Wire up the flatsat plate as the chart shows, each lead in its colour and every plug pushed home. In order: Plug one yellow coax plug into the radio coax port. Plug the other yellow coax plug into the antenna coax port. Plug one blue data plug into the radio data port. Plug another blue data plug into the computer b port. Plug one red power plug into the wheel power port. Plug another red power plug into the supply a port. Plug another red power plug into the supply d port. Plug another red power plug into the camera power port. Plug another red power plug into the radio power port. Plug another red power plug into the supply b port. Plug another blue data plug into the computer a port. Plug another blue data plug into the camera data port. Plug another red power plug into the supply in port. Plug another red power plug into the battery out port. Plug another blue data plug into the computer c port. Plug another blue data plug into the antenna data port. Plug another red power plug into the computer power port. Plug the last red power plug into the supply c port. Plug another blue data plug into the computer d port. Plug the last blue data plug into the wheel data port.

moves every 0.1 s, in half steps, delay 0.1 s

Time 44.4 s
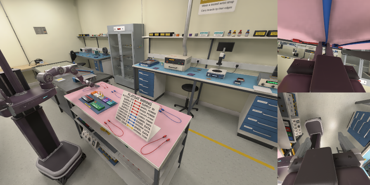C528 R277622394500600499465499406094e235522429 L332690669566558548441500581014e282601600

L501454494496496498500
L503438493491490494500
L507430481478478485500
L510428472463464477500
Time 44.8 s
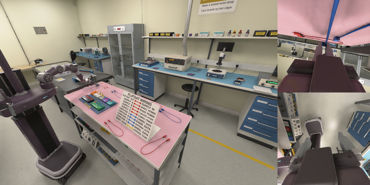C528 R277622394500600499465499406094e235522429 L332681668565558549438504578014e282593600

L513430465453452469500
L514432460450444464500
L515434457449440462500
L516438456450440461500
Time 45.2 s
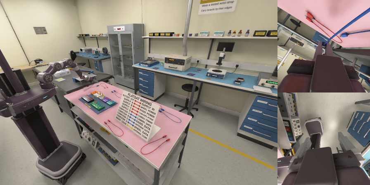C528 R277622394500600499465499406094e235522429 L335667661562559552422540548014e285575595

L519450449450442461500
L521464441450444461500
L523480432450444464500
L525494426448444465500
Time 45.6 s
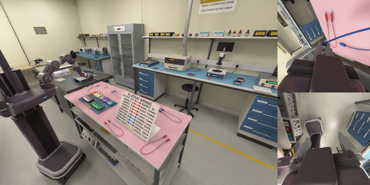C528 R277622394500600499465499406094e235522429 L338656651557562555429570494014e290562587

L526500423449446466500
L526502423450446468500
L526500423453444469500
L526500423455444468500
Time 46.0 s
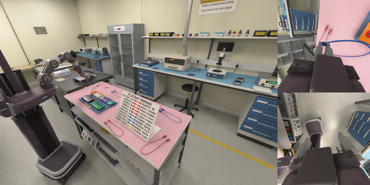C528 R277622394500600499465499406094e235522429 L344656635551568553461573444014e296555578

L527500420456444469500
L525500421457444471500
Re500502500 L526502423459444470500e532484462
L526504423460444471500
